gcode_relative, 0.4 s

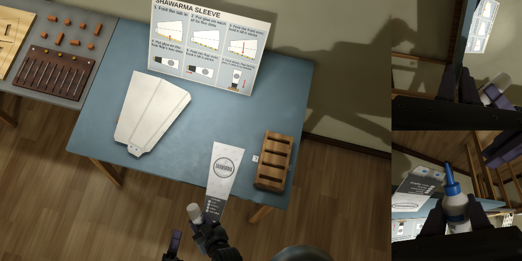R 364 82 838, 62 35 -70, -49 87 0, 39. L 331 157 750, 96 -28 0, 0 0 100, 13. Base. Camera 213 92 2091, 35 -1 -94, -3 -100 0

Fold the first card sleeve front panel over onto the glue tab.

T1 G91 G1 X17.3 Y0.4 Z-0.8 A0.0 B0.0 C-0.2 S1.0
